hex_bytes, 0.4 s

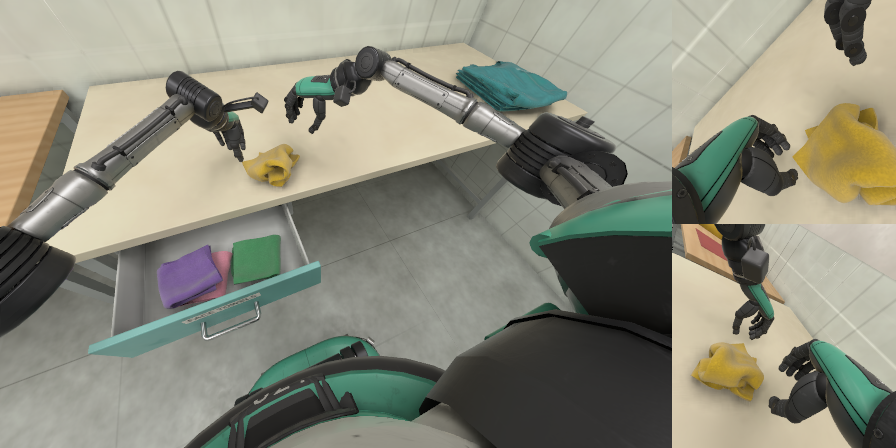R -67 339 536, -27 96 11, -89 -29 35, 40, tips 15 19 124, 21 74 126, 4 75 125, -12 75 122, -28 77 109. L -234 404 494, 0 100 0, 21 0 -98, 30, tips 15 -25 125, 21 -69 125, 4 -69 125, -12 -70 122, -28 -72 109. Base. Head -23 49. Camera 1265, 5 83 55, 100 -6 0

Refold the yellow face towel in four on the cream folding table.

8008008008008008009498008008008008008008008008008008008008008008008757C698A7F8805787AF0800800800800800800800800800800800800800800800800800800800800
